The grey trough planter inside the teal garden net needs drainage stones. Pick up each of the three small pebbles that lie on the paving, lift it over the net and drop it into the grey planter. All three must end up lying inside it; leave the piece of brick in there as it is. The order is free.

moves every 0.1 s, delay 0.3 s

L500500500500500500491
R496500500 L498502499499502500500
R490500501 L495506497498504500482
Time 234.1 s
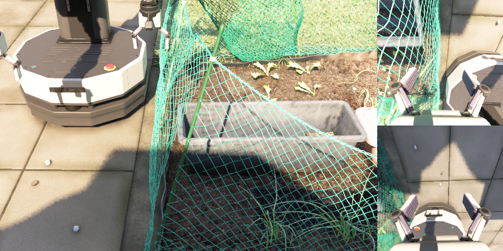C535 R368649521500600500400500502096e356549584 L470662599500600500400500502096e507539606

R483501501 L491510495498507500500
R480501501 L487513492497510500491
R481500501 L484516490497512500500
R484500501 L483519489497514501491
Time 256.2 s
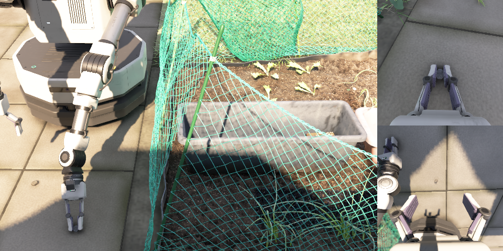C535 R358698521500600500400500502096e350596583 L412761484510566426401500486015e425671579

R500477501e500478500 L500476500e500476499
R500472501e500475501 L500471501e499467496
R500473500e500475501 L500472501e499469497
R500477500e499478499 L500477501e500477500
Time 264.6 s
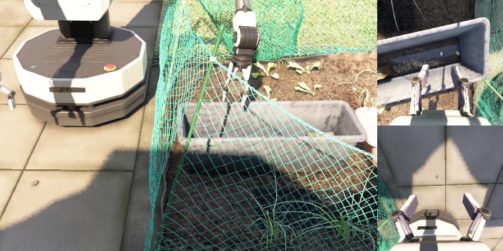C535 R358674521500600500400500502096e350572583 L541689565488599488403491523050e536591635

L493446490501503498500
L491445492501503498500
L490444494501503498500
L488445496501503498500
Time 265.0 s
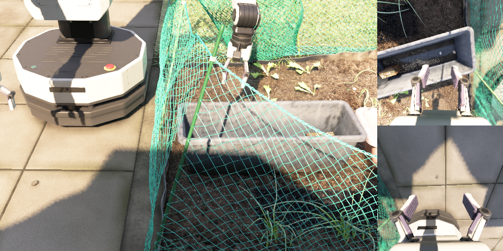C535 R358674521500600500400500502096e350572583 L539665559491599490404494528050e534582636

L486445497501503498500
L483446497501503497500
L480447497501503497500
L475450497501503497500
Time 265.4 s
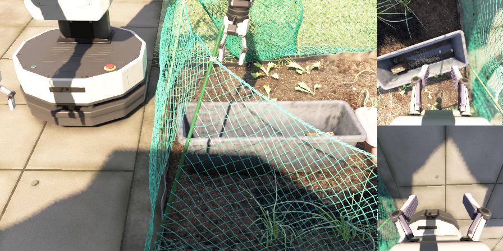C535 R358674521500600500400500502096e350572583 L534645558493599492405496531050e529570637

L470452496501503497500
L464458495500503497500
L458464494499504497500
L452475494498504497500
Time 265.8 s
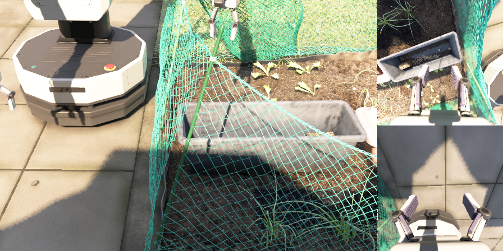C535 R358674521500600500400500502096e350572583 L523622556499600493407501536050e520555637

L448485494497505497500
L446498495497505498500
L445509496496505499500
L447520497495505499500
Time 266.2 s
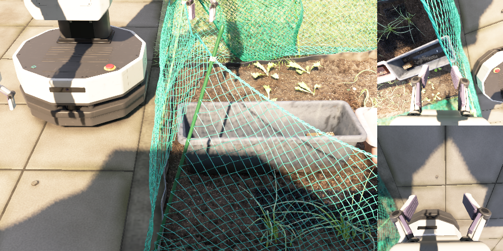C535 R358674521500600500400500502096e350572583 L506613554503600491409506540050e505541635

L451528498494504500500
L455535497494504501500
L458540497495504501500
L462543496495504501500
